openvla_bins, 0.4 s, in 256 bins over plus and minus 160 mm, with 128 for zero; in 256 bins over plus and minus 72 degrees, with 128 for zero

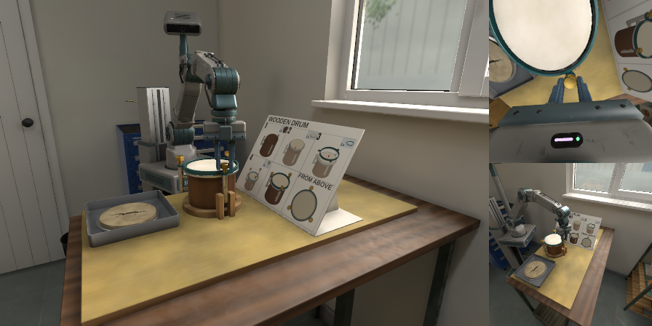R -55 6 784, 0 97 25, 99 -4 15, 24. Base. Camera 1252, 0 -96 -27

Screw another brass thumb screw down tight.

128 128 128 128 217 152 31 128 128 128
